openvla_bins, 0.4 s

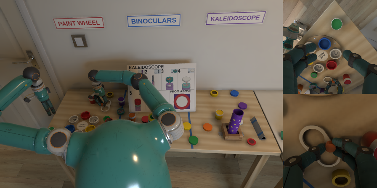R -260 64 1398, 8 74 67, -83 -32 46, 11, tips 0 -16 145, 12 13 147, -12 13 147. L -496 83 1132, 7 75 66, -59 -50 63, 50, tips 0 34 145, 12 -33 146, -12 -33 147. Base. Camera 984, -7 -74 -67

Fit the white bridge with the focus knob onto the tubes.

128 127 127 128 128 128 0 128 130 127 128 126 128 128 125 127 128 128 128 128 128 128 103 128 128 128 128 128 128 128 128 128 128 128 128
